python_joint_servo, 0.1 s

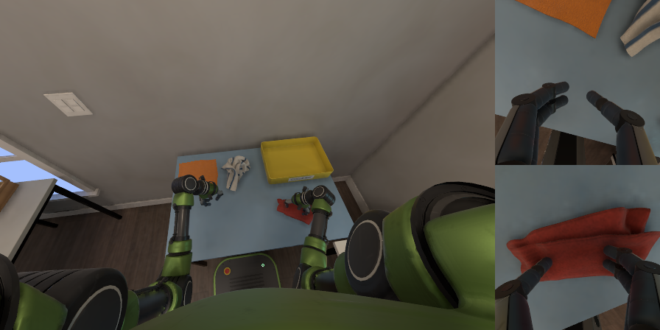R joints 31 -12 101 39 -91 88, 372 -317 810, -2 -1 -100, -48 -88 2, 76, tips 0 -47 145, 12 46 146, -12 46 147. L joints -5 -5 111 37 -89 116, 442 121 911, 0 0 -100, 27 -96 0, 26, tips 0 22 145, 12 -21 146, -12 -21 147. Torso joints 711. Base. Head -8 56. Camera 103 -10 1705, 55 -8 -83, -14 -99 0
right.servo_j([0.538, -0.204, 1.758, 0.679, -1.583, 1.538])
right.gripper.move(0.076)
right.move_thumb(0.000, -0.047, 0.145)
right.move_index(0.012, 0.046, 0.146)
right.move_middle(-0.012, 0.046, 0.147)
left.servo_j([-0.091, -0.092, 1.942, 0.645, -1.561, 2.020])
left.gripper.move(0.026)
left.move_thumb(0.000, 0.022, 0.145)
left.move_index(0.012, -0.021, 0.146)
left.move_middle(-0.012, -0.021, 0.147)
torso.move(0.711)
base.move(0.000, 0.000, 0.000)
head.move(-0.138, 0.978)

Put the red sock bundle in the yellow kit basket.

right.servo_j([0.538, -0.197, 1.730, 0.678, -1.573, 1.517])
right.move_thumb(0.000, -0.048, 0.145)
left.move_thumb(0.000, 0.022, 0.146)
left.move_index(0.012, -0.021, 0.147)
left.move_middle(-0.012, -0.020, 0.146)
